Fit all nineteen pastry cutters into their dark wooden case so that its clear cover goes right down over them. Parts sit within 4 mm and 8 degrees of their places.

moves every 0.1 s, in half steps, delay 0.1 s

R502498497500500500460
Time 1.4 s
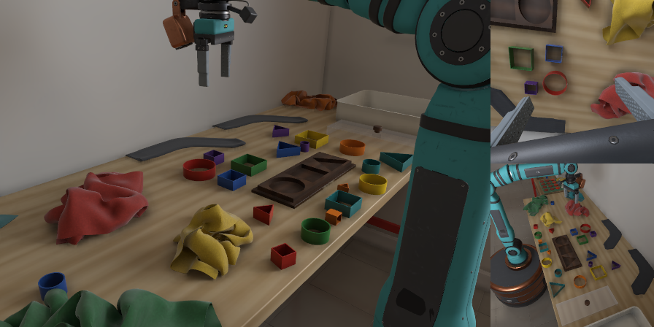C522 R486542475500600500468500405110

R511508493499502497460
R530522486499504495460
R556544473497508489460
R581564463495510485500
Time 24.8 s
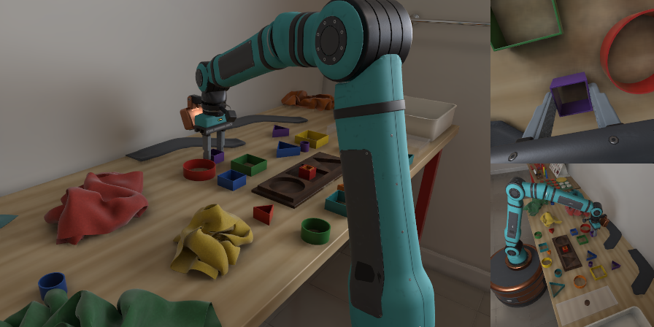C522 R481606525500600499438499422044

R574450470
R598468462
R612484456
R614488455
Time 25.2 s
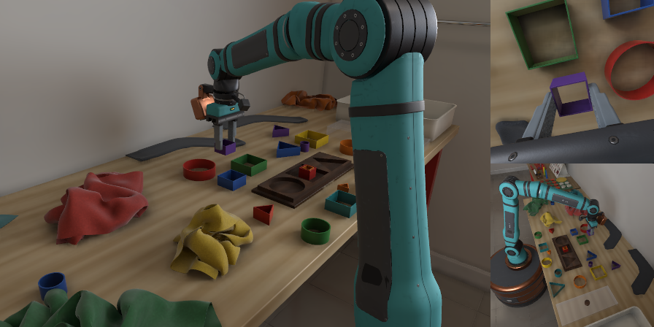C522 R494599520499600500438499422044

R615488453
R615488453
R615490453
R614490455
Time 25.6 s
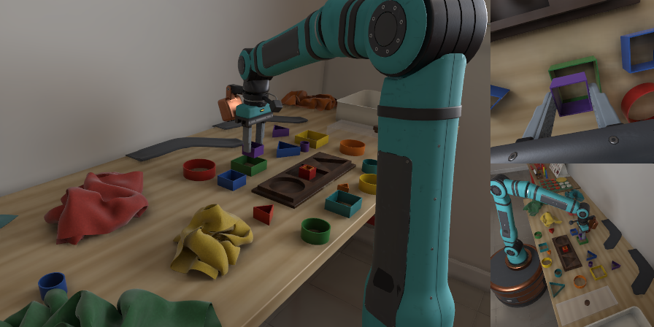C522 R515597512499600500438499422044

R614492455
R613494457
R605500459
R590504464
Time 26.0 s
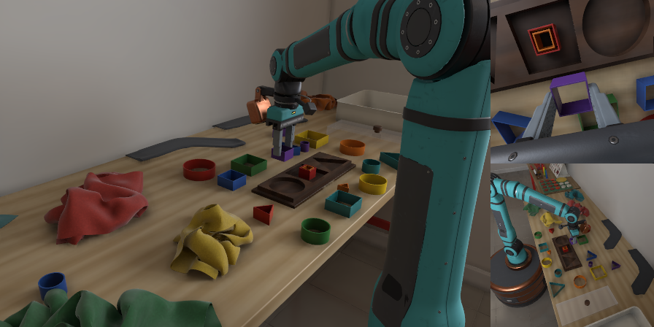C522 R535596504499600500438499422044

R568506474
R548506480
R528504489
R513502494
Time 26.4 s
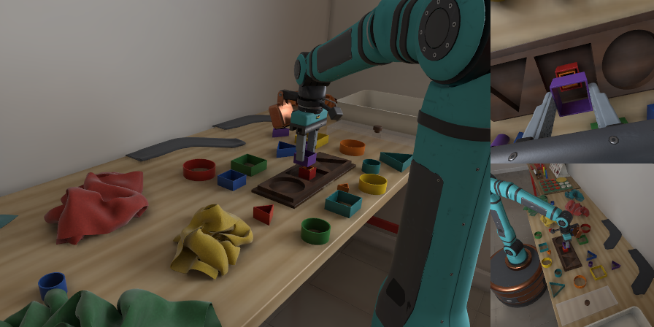C522 R546598500499600499438499422044

hold
hold
hold
R501510498
R499522497
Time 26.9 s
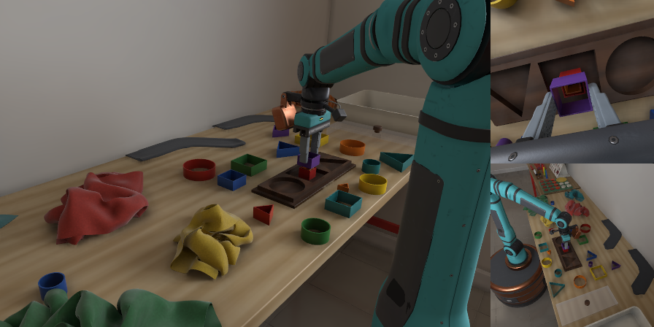C522 R547598499500600499438499422044

R499538497
R499542497
R501536498
R501524498
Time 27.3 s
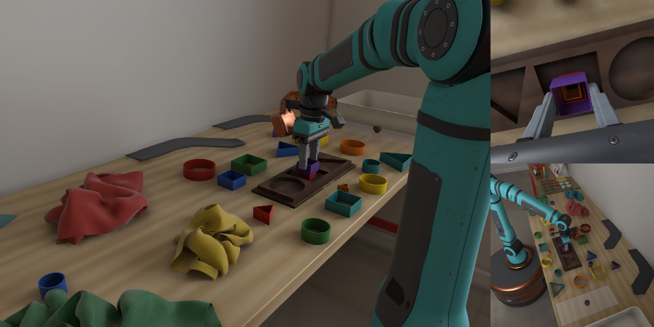C522 R547605499500600499438499422044

R502512497
R502504497
hold
hold
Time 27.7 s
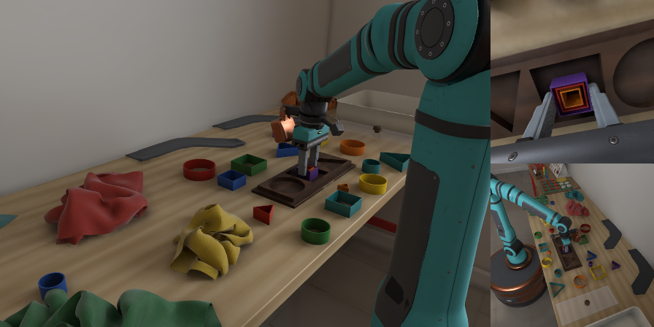C522 R547607499500600499438499422044

R501500498501498498510
R501498498
hold
hold
hold
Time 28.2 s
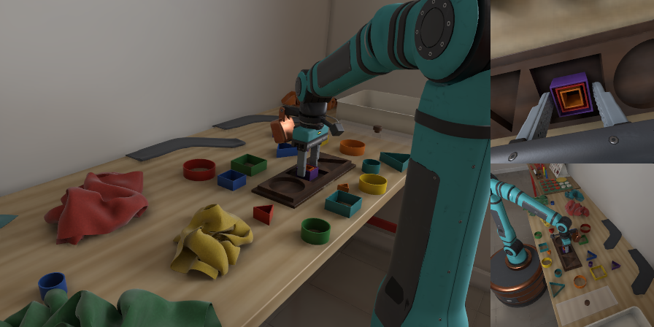C522 R547607499500600500439500421054

hold
R502484497
R502462497
R490448494
R469452490
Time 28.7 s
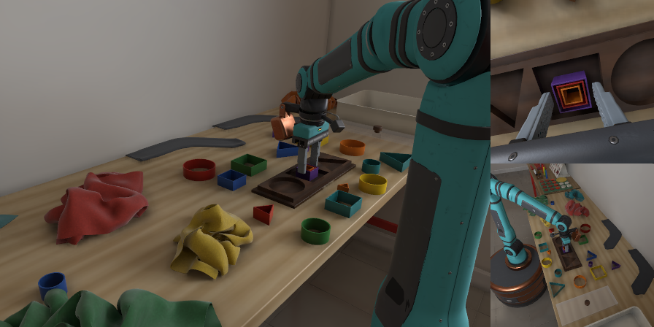C522 R547603499500600500439500421054

R437466485
R407474476
R385480469499500502513
R377484467
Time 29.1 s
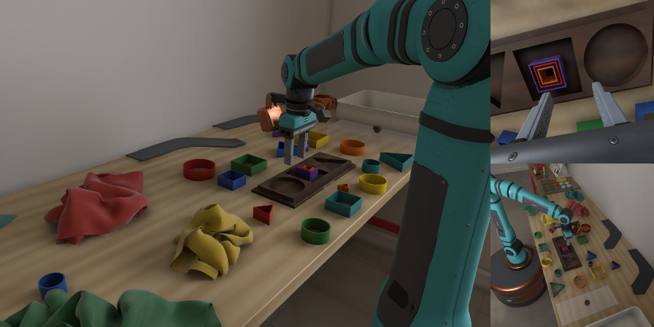C522 R532598496501600500439500421064

R374494468
R374502468
R381508469
R393512472
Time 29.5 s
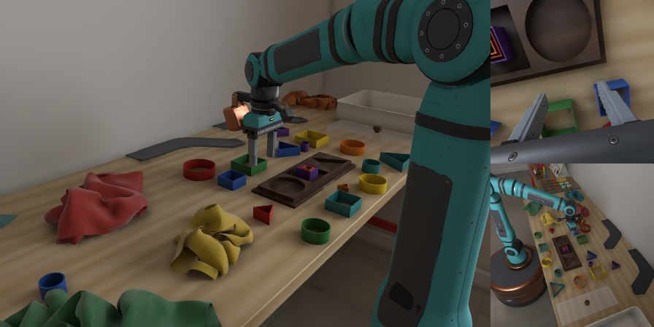C522 R510598490501600500439500421067

R413514477
R436516482
R460514489
R481508493
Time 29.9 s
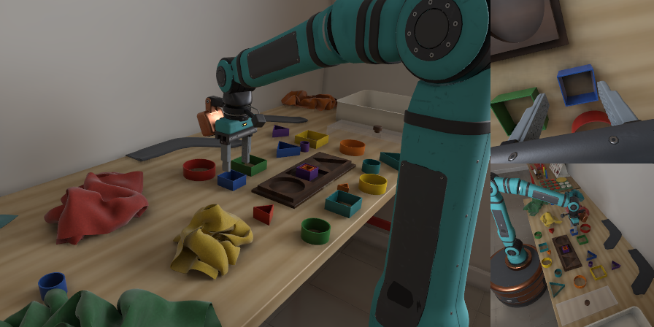C522 R497601487500600500439500421067

hold
R499498497502500501500
hold
hold
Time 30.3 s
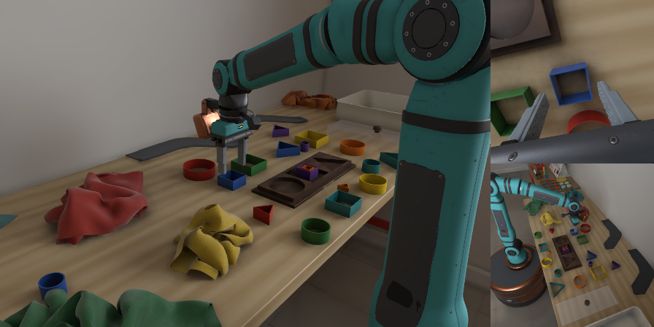C522 R496601487500600500439500421067

R501510498
R503522499500502500497
R503532499
R501532498500500500497
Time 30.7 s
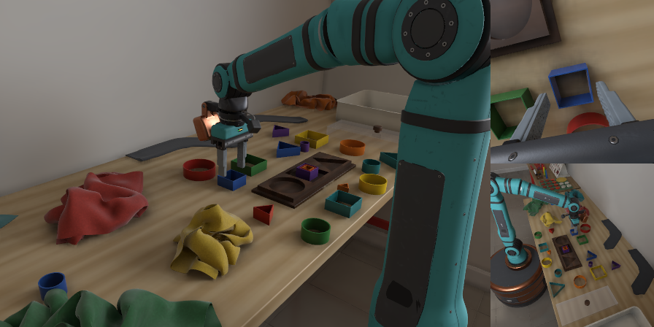C522 R496605487500600500438500422064

R502526497
R501518498500500500497
R501510498
R501506498500500500497
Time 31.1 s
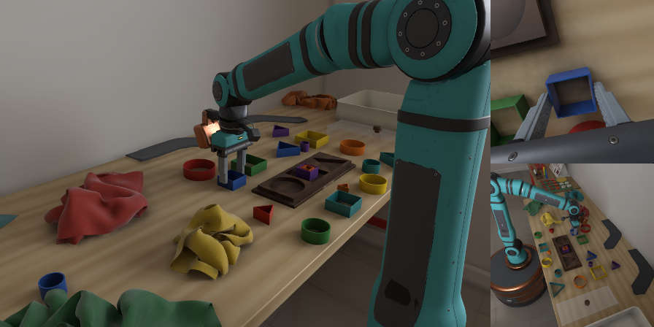C522 R496609487500600500438500422057

hold
R501500498502500501497
hold
R501496498
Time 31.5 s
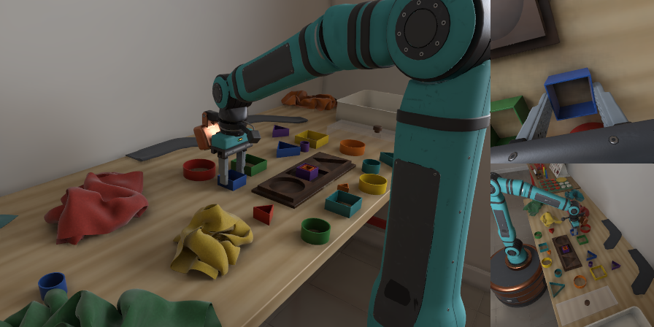C522 R496609487500600500438500422054

R501482498500500500500
R504466498
R522448502
R547440508
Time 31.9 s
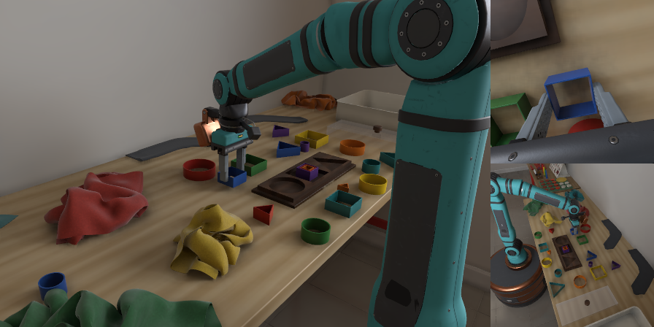C522 R497605487500600500438500421054

R581450517
R607466524
R623480529
R628484529
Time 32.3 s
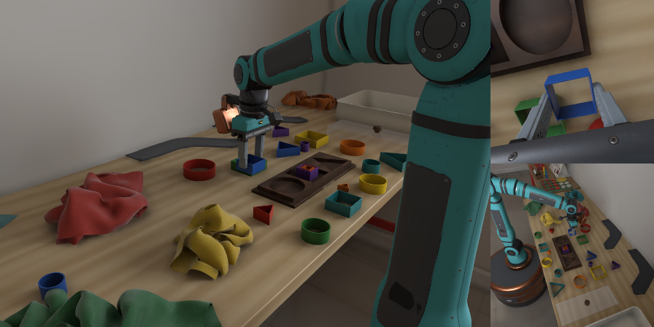C522 R514598492499600500438499422054

R629486527
R626490528
R615496526
R601500522
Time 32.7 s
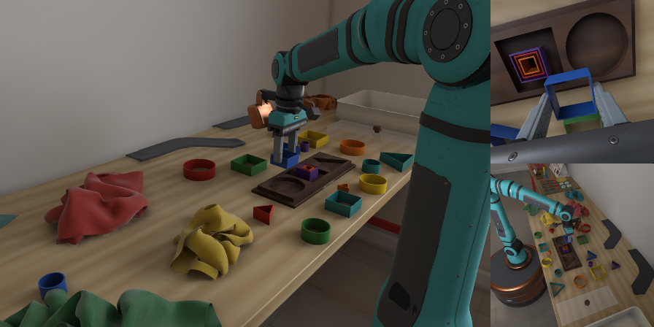C522 R535596497499600500438499422054

R578506515
R555508510
R532508505
hold
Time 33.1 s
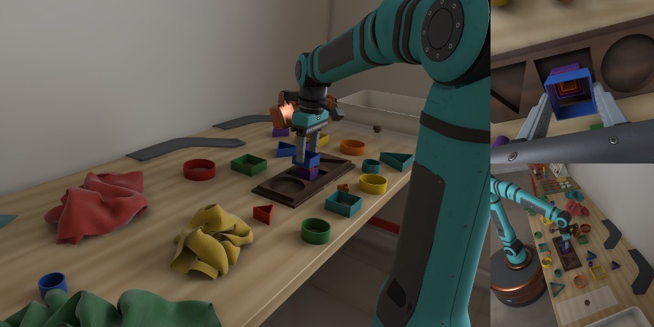C522 R546598499499600500438500422054

hold
hold
R501510498
R501522498500498500500
R502536497
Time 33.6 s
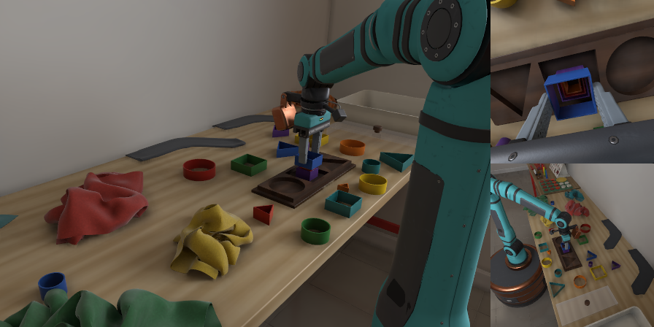C522 R547599499500600500438500421054

R502542497
R502536497
R501526498
hold
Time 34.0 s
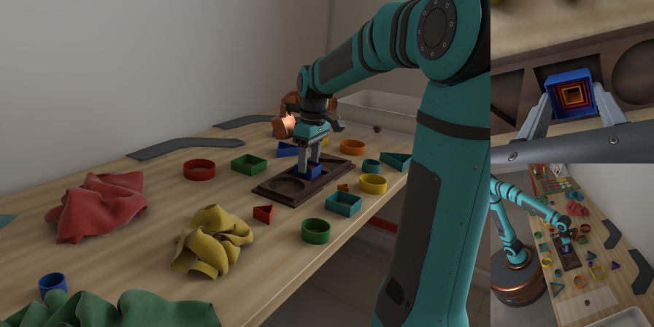C522 R547606499500600500439500421054

R501504498
hold
hold
R501498498500500500510
hold
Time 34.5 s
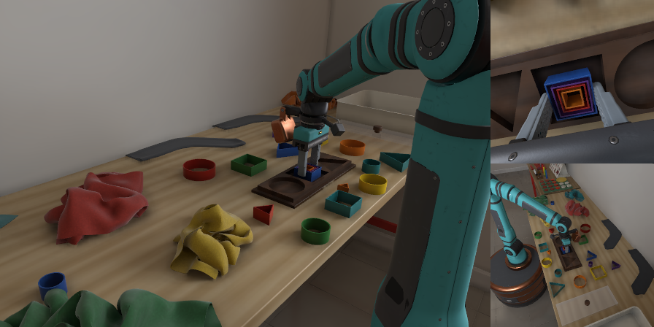C522 R547607499500600500439500421057

hold
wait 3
R502484497
R502462497
R507448485
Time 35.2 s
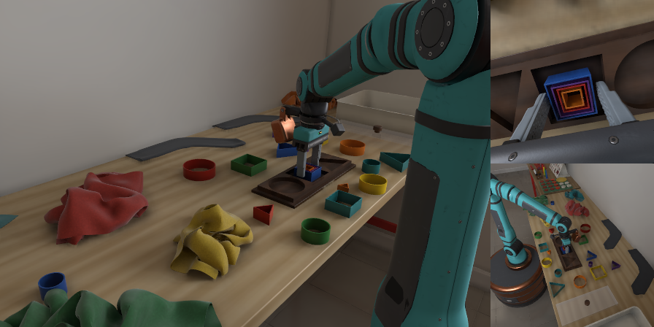C522 R547606499500600500439500421064

R514450466
R526462434
R540472405
R549482382500502500513
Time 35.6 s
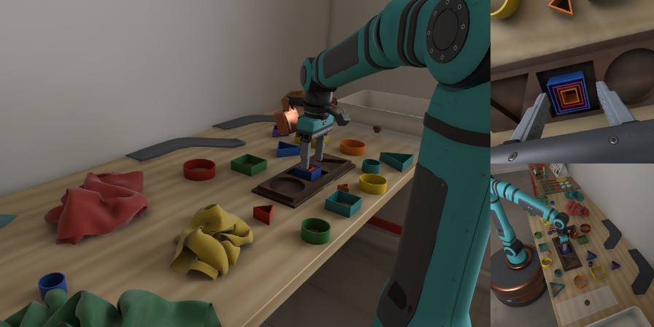C522 R550599492500600500439500421064

R554492374
R551502379
R545510392
R535516411
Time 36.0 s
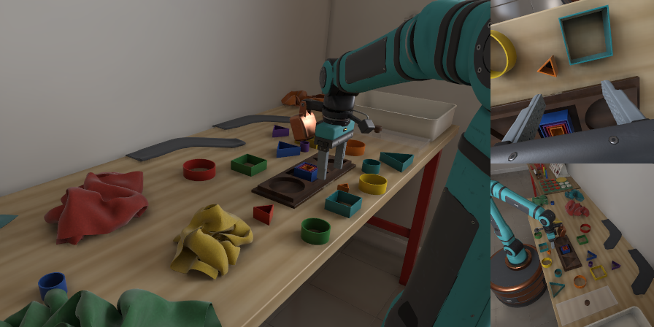C522 R559598471500600500438500421077

R526518434
R519516458
R511508478
hold
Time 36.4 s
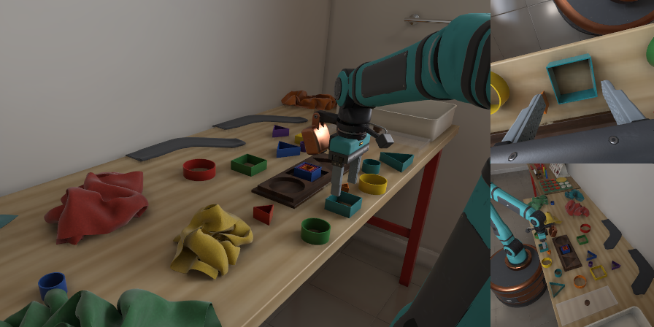C522 R563601460500600500438500421077

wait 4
R502500501
hold
hold
hold
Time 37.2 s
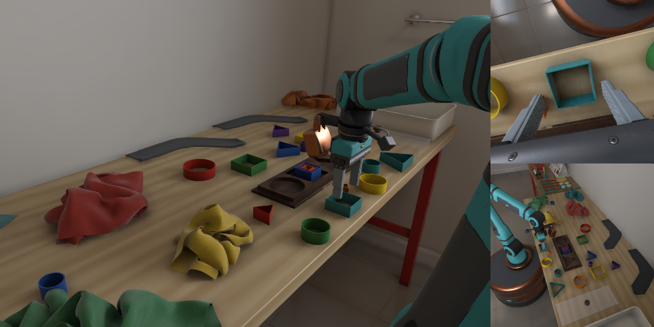C522 R563601460500600500438500421077

R501512498
R501524498500500500497
R501534498
R502532501500500500497
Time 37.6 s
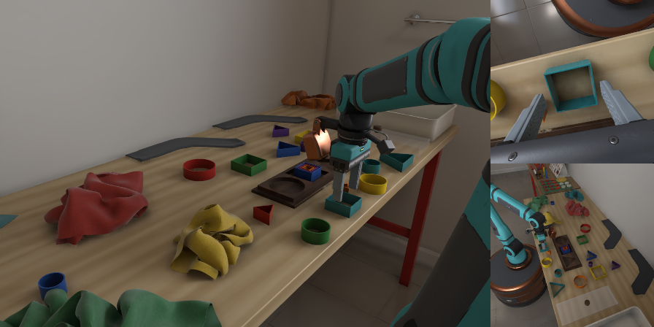C522 R563605460500600500438500422074

R502526501
R503520499500500500497
R501512498
R501508498502500501497
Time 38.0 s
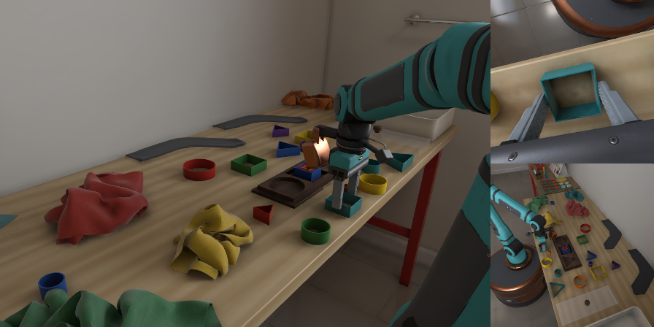C522 R564609460500600500438500422067

hold
R501500498500500500497
hold
R503496499500500500500
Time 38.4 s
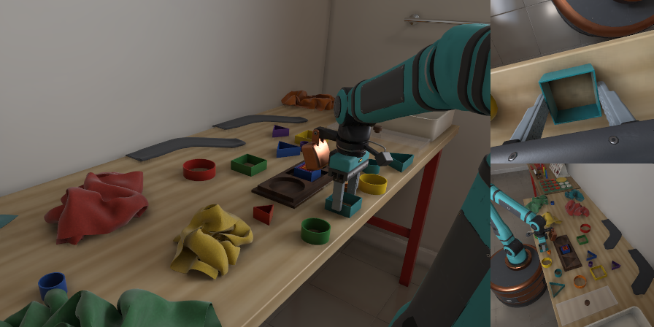C522 R563610460500600500438500422063

R503486499
R501474498
R501456498
R501444503
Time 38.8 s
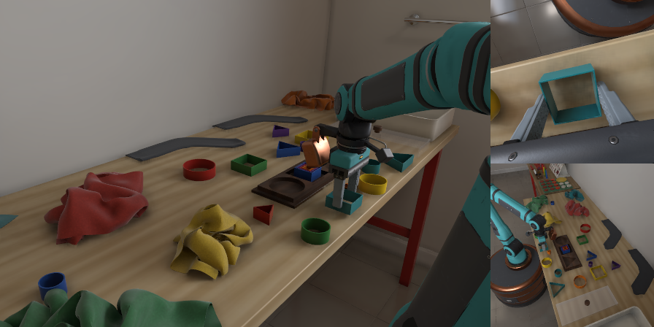C522 R563606460500600500438500422063

R494444522
R482454548
R467466581
R457474605
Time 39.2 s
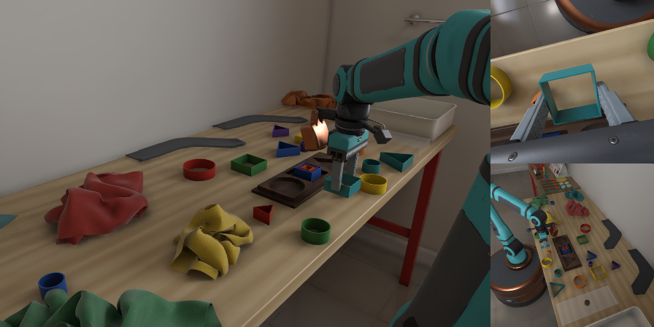C522 R561597467500600500438500422063

R452482621
R451492622
R454502613
R459508597
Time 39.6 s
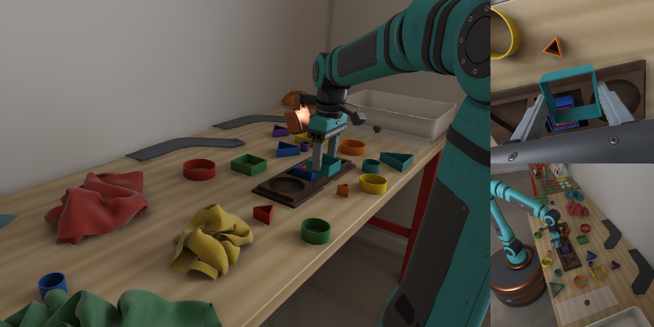C522 R552596488500600499438500422063

R470512573
R480514551
R489510526
R496504510
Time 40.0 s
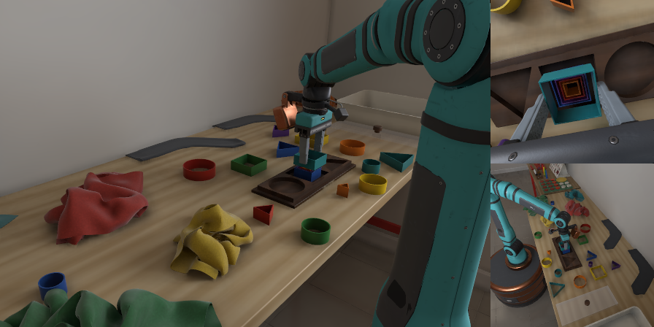C522 R547598499500600499438500422063

hold
hold
hold
R501510498
R499524497
